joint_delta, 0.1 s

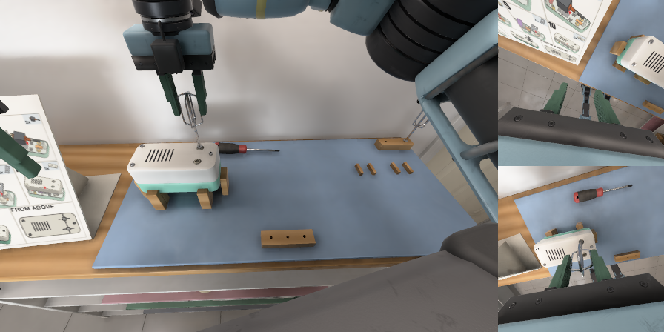R joints 141 6 -92 70 -68 99 -102, 521 3 240, -1 0 -100, -23 -97 0, 36. L joints 153 52 -103 110 -64 98 57, 439 259 229, -1 0 -100, 0 -100 0, 50. Torso joints 405. Base. Head -15 48. Camera 190 -20 429, 65 -17 -74, -26 -97 0

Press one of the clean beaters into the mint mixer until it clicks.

R500500500500500500500490 B500500500
